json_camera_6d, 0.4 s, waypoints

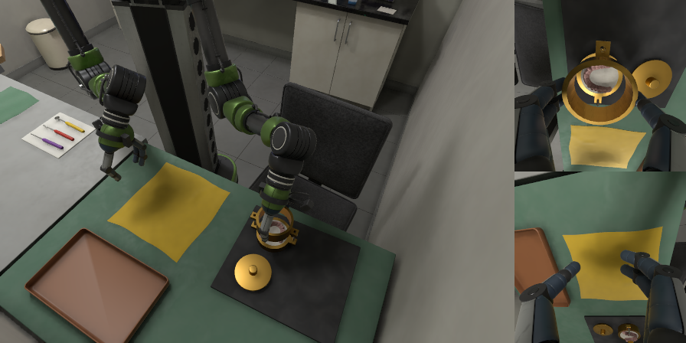R -360 -10 830, -5 69 72, 50 -61 62, 58, tips 0 -38 145, 12 37 147, -12 37 147. L 43 125 768, 0 63 78, -45 70 -56, 88, tips 0 53 145, 12 -52 147, -12 -51 147. Base. Camera 779, 0 -63 -78
{"right": {"position": [-0.360, -0.010, 0.830], "rotation": [-0.864, -0.394, 0.313, 0.500, -0.607, 0.617], "gripper": 0.058, "thumb": [0.000, -0.038, 0.145], "index": [0.012, 0.037, 0.147], "middle": [-0.012, 0.037, 0.147]}, "left": {"position": [0.043, 0.125, 0.768], "rotation": [0.893, 0.353, -0.278, -0.450, 0.696, -0.560], "gripper": 0.088, "thumb": [0.000, 0.053, 0.145], "index": [0.012, -0.052, 0.147], "middle": [-0.012, -0.051, 0.147]}, "base": [0.000, 0.000, 0.000]}

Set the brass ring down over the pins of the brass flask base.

{"right": {"position": [-0.360, -0.010, 0.830], "rotation": [-0.864, -0.394, 0.313, 0.500, -0.607, 0.618], "gripper": 0.058, "thumb": [0.000, -0.038, 0.145], "index": [0.012, 0.037, 0.147], "middle": [-0.012, 0.037, 0.147]}, "left": {"position": [0.043, 0.136, 0.783], "rotation": [0.893, 0.353, -0.278, -0.450, 0.696, -0.559], "gripper": 0.072, "thumb": [0.000, 0.031, 0.144], "index": [0.012, -0.034, 0.146], "middle": [-0.012, -0.034, 0.146]}, "base": [0.000, 0.000, 0.000]}
